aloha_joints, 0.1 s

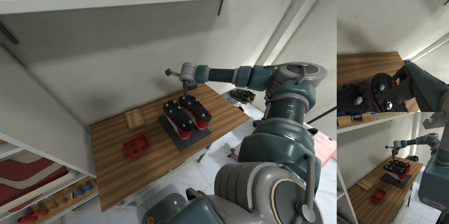R joints 108 72 -117 106 -126 78 -87, 532 -412 230, 1 0 -100, 61 -79 1, 5, tips 15 32 124, 16 58 126, 7 46 63, -10 43 56, -22 42 51. Torso joints 720. Base. Head -30 49. Camera 120 -45 678, 57 -33 -76, -50 -87 0
[1.883, 1.263, -2.050, 1.854, -2.202, 1.353, -1.524, 0.05, 0.015, 0.032, 0.124, 0.016, 0.058, 0.126, 0.007, 0.046, 0.063, -0.010, 0.043, 0.056, -0.022, 0.042, 0.051, 0.720, 0.000, 0.000, 0.000, -0.525, 0.855]

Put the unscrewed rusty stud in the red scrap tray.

[1.889, 1.150, -2.067, 1.928, -2.160, 1.483, -1.300, 0.00, 0.018, 0.048, 0.119, 0.019, 0.042, 0.119, 0.007, 0.045, 0.063, -0.010, 0.043, 0.056, -0.022, 0.041, 0.051, 0.721, 0.000, 0.000, 0.000, -0.525, 0.855]
